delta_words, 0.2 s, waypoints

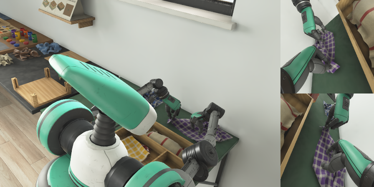R 330 840 1036, 11 99 5, -44 0 90, 20, tips 15 22 124, 15 72 125, 6 43 74, -10 40 66, -22 39 60. L 215 838 1136, 8 99 15, -89 1 45, 0, tips 15 -38 126, 16 -52 126, 6 -45 63, -10 -43 56, -22 -42 51. Base. Camera 888, 2 52 85, 100 -5 0

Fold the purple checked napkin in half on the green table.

R left 7 down 7 near 2 tipnear 1 ccw 1 tipleft 1 close 1t500500500i500501500m500500500r500500500l500500500 L up 1 tipaway 0 open 1t502479492i504518492m500500500r501501500l501501501 B500500500
